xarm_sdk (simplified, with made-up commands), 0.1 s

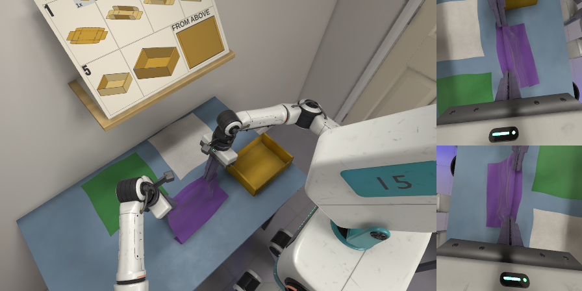R 487 34 104, 2 34 -94, 99 -10 -1, 2. L 502 191 107, -3 -34 -94, -99 10 0, 2. Base. Camera 183 332 969, 36 -41 -84, -73 -69 2
right.set_servo_cartesian([486.9, 34.4, 104.3, -179.3, -19.8, 83.9])
right.set_gripper_position(11)
left.set_servo_cartesian([501.9, 191.0, 107.2, -179.7, -20.0, -96.0])
left.set_gripper_position(12)
base.move(0.0, 0.0, 0.0)

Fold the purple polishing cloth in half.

right.set_servo_cartesian([490.9, 34.8, 127.4, -179.3, -19.7, 83.9])
right.set_gripper_position(5)
left.set_servo_cartesian([506.0, 191.4, 130.1, -179.8, -19.9, -96.1])
left.set_gripper_position(0)
base.move(-0.2, 0.0, 0.0)
